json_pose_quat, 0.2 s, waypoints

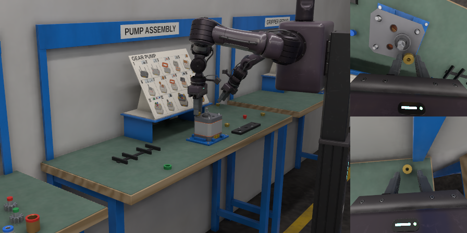R 600 -547 894, 55 -10 -83, -18 -98 0, 39. L 463 111 982, 0 0 -100, -4 100 0, 30. Base. Camera -281 1793 1444, 44 -86 -26, -89 -46 1
{"right": {"position": [0.600, -0.547, 0.894], "rotation": [0.025, 0.952, -0.084, 0.293], "gripper": 0.039}, "left": {"position": [0.463, 0.111, 0.982], "rotation": [0.001, 0.018, -1.000, -0.002], "gripper": 0.030}, "base": [0.000, 0.000, 0.000]}

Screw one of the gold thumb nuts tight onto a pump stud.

{"left": {"position": [0.464, 0.111, 0.983], "rotation": [0.002, 0.018, -1.000, -0.002], "gripper": 0.000}}
